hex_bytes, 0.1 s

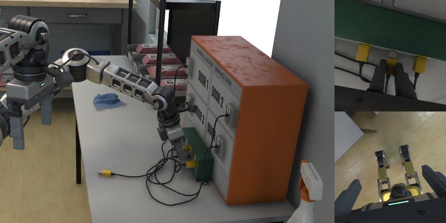R -249 452 883, 0 100 0, -22 0 -97, 110. L 94 728 1321, 34 94 8, 23 0 -97, 17. Base. Camera 782, 3 40 91, 100 -7 0

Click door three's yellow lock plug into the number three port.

8008008008008008000008467FB81A800800800FFF7FB7FE802
